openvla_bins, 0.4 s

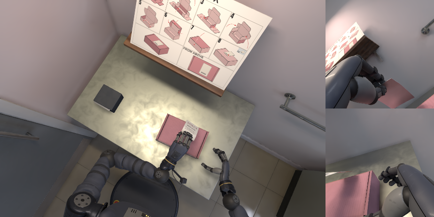R 237 248 1087, -66 -41 63, 66 -72 21, 80, tips 15 -1 124, 21 94 126, 4 95 125, -13 94 122, -28 95 107. L 127 135 1044, 43 -65 63, -34 52 78, 0, tips 15 -40 124, 21 -51 125, 4 -52 125, -12 -51 121, -27 -49 109. Base. Camera 1231, 0 -22 -98

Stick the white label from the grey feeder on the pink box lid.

129 118 128 130 136 131 255 128 121 127 128 134 128 128 135 128 128 135 128 128 134 125 127 134 129 128 126 121 1 127 128 128 128 129 127 128 129 128 128 128 128 128 128 128 128 128 128
